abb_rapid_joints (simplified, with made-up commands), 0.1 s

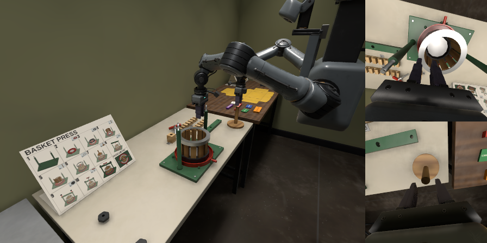R joints 123 41 -127 109 -68 18 -26, 473 -251 189, 0 0 -100, -1 -100 0, 46. L joints 122 31 -122 91 -75 27 147, 540 221 251, 0 0 -100, 0 100 0, 24. Torso joints 347. Base. Camera 94 1040 664, 51 -74 -44, -83 -56 -2
T_ROB_R: MoveAbsJ [122.8,40.8,-127.5,109.2,-68.2,18.2,-25.9], v10, fine, tool0;
T_ROB_R: g_MoveTo 46.4;
T_ROB_L: MoveAbsJ [122.3,30.6,-122.0,91.2,-75.0,27.0,146.5], v10, fine, tool0;
T_ROB_L: g_MoveTo 23.7;
Set_torso [347.1];
Set_base [0.0,0.0,0.0];

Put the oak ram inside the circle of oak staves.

T_ROB_R: MoveAbsJ [120.2,40.5,-127.9,108.6,-66.6,16.0,-25.9], v150, fine, tool0;
Set_base [0.2,0.0,0.0];
